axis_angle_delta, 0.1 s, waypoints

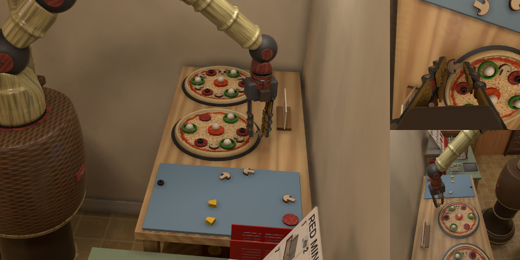R 697 265 86, 1 0 -100, -91 -42 0, 34. Base. Camera 827 -1168 1042, -19 81 -56, 97 22 0

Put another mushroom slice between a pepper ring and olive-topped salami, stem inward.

position: -4.2 6.8 -0.1; rotation: 0.09 0.02 1.00 5.4; gripper: 3.4
base: 0.0 0.0 0.0
